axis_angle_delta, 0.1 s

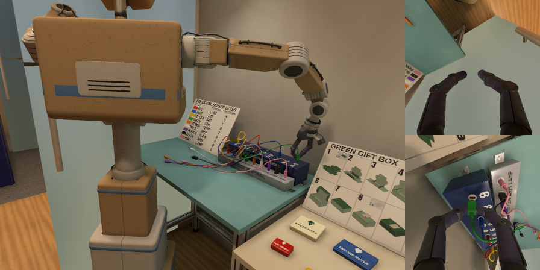R 164 -707 970, 27 11 -96, -36 93 1, 11, tips 0 -16 146, 0 12 146. L 342 199 1130, 33 10 -94, -27 96 1, 20, tips 0 18 146, 0 -18 147. Base. Camera -833 -297 1352, 96 2 -29, 3 -100 3

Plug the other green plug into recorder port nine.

right position: 0.0 0.0 0.0; rotation: -0.99 0.01 0.16 0.3; gripper: 0.0; thumb: 0.0 1.5 -0.6; index: 0.0 -2.6 -1.4
left position: 0.0 0.0 0.0; gripper: 2.1; thumb: 0.0 0.1 0.0; index: 0.0 0.0 -0.1
base: 0.0 0.0 0.0
